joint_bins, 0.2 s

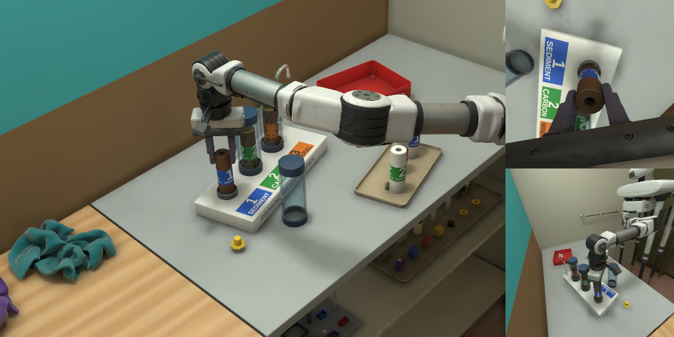R joints -63 102 98 61 76 88 -128, 794 347 993, 1 0 -100, 75 66 0, 35. Torso joints 668. Base. Camera -279 1194 1949, 61 -53 -59, -70 -71 -8

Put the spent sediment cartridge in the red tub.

127 127 124 130 132 129 211 0 128 128 128 128
